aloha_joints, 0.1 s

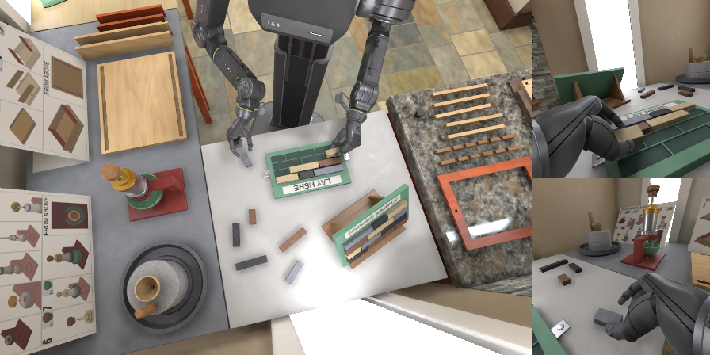R joints -9 24 -44 124 -36 -69 115, 398 -82 39, 50 45 -74, 70 -72 3, 19, tips 13 17 105, 13 62 105, 5 36 62, -8 34 55, -18 33 50. L joints -51 5 5 132 19 -15 26, 310 212 43, 53 -40 -75, -82 -47 -33, 9, tips 13 -24 104, 13 -53 105, 6 -38 53, -8 -36 47, -18 -35 43. Torso joints 844. Base. Camera 718 96 938, -27 -8 -96, -29 96 0
[-0.888, 0.082, 0.095, 2.302, 0.327, -0.262, 0.459, 0.12, 0.013, -0.024, 0.104, 0.013, -0.053, 0.105, 0.006, -0.038, 0.053, -0.008, -0.036, 0.047, -0.018, -0.035, 0.043, -0.159, 0.426, -0.770, 2.163, -0.622, -1.199, 2.008, 0.24, 0.013, 0.017, 0.105, 0.013, 0.062, 0.105, 0.005, 0.036, 0.062, -0.008, 0.034, 0.055, -0.018, 0.033, 0.050, 0.844, 0.000, 0.000, 0.000]

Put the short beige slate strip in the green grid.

[-0.878, 0.080, 0.086, 2.257, 0.329, -0.219, 0.456, 0.00, 0.015, -0.035, 0.101, 0.015, -0.042, 0.102, 0.006, -0.038, 0.052, -0.008, -0.036, 0.047, -0.018, -0.035, 0.043, -0.140, 0.388, -0.776, 2.094, -0.641, -1.186, 2.020, 0.24, 0.013, 0.017, 0.105, 0.012, 0.061, 0.106, 0.005, 0.036, 0.062, -0.008, 0.034, 0.055, -0.018, 0.033, 0.049, 0.844, 0.000, 0.000, 0.000]
